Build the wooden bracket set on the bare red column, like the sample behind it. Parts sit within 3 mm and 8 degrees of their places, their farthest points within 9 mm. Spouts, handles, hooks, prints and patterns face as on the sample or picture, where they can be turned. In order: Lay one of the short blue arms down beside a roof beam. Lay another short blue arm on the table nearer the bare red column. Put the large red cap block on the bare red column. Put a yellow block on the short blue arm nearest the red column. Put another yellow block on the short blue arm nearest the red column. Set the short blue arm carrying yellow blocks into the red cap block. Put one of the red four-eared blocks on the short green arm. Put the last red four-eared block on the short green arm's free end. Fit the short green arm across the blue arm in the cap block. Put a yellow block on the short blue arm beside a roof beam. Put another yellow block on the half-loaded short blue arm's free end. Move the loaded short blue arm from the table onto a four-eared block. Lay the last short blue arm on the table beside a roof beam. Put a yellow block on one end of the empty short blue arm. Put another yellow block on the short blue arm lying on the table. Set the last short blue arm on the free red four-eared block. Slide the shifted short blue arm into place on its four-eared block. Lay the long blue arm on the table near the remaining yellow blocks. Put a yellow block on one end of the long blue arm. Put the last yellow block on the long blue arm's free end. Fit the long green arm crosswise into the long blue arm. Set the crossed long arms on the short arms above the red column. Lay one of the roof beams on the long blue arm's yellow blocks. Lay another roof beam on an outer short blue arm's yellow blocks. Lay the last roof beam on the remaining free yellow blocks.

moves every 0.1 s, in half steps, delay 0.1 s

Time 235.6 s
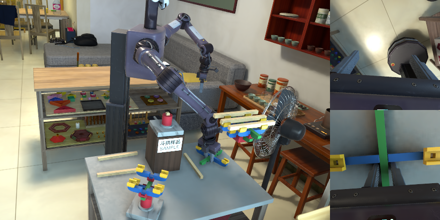C525 R584715575518596519573500431025e516598545 L587674738500600500485500401110e542565782

hold
hold
hold
R497474500e500486497
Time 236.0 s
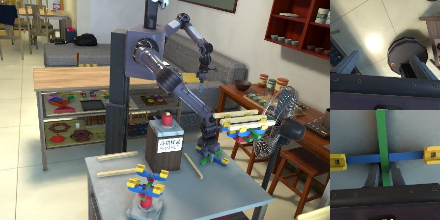C525 R584714575519596519572500431025e516598545 L586674738500600500485500401110e541565782

R497450500500500500475e493474493
R497454500496500504500
R496468501489500511500
R507474510484500515500
